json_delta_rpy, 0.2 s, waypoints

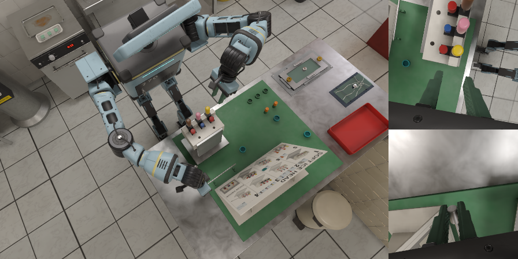R 678 -116 72, 14 17 -98, -99 -1 -14, 15. L 447 118 320, 0 -28 -96, -100 0 0, 34. Base. Camera 826 -195 1180, -34 16 -93, 56 82 -6

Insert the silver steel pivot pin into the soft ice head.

{"right": {"position": {"x": -20.4, "y": -36.7, "z": 34.9}, "rotation": {"roll": 0.2, "pitch": 0.3, "yaw": 0.0}, "grip": 0.00}, "left": {"position": {"x": -0.1, "y": -0.5, "z": -0.5}}}
